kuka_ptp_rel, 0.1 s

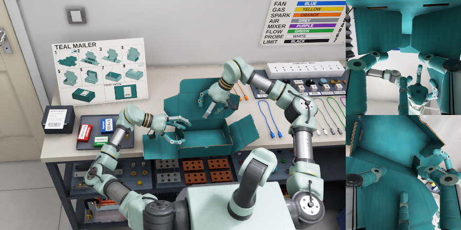R joints 102 21 -85 76 -101 101 113, 559 -25 979, -2 35 -94, -4 94 35, 66, tips 0 -45 147, 34 20 147, -33 20 147. L joints 54 36 -42 86 -84 90 32, 510 75 916, -15 -94 -31, 86 3 -51, 66, tips 0 41 146, 36 -20 147, -35 -21 146. Torso joints 245. Base. Camera -382 265 1977, 68 -10 -73, -10 -99 4

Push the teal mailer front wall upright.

R: PTP_REL {A1 0.05, A2 2.46, A3 0.92, A4 5.29, A5 0.10, A6 -0.43, A7 2.44}
R: GRIP(43.1)
R: SET_thumb({thumb_x 0.0, thumb_y 13.8, thumb_z -2.0})
R: SET_index({index_x -15.4, index_y -8.8, index_z -4.0})
R: SET_middle({middle_x 13.9, middle_y -8.4, middle_z -4.0})
L: PTP_REL {A1 0.00, A2 0.00, A3 0.01, A4 0.07, A5 -0.01, A6 -0.03, A7 0.06}
L: GRIP(78.7)
